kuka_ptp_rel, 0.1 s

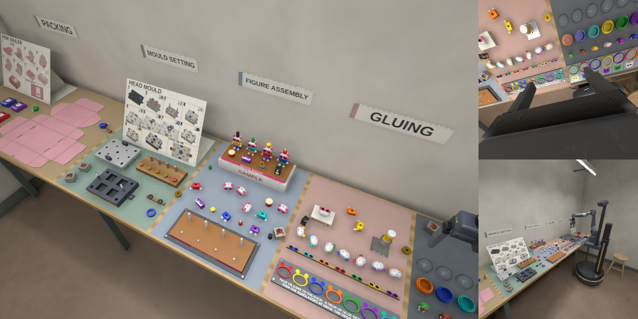R joints -27 18 81 0 82 28, 425 189 1100, 0 0 -100, -1 -100 0, 99. Torso joints 491. Base. Camera -60 544 1736, 60 30 -74, 44 -90 0

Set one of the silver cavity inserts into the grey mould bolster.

PTP_REL {A1 1.29, A2 1.93, A3 -2.09, A4 -0.01, A5 0.22, A6 0.06}
GRIP(58.6)
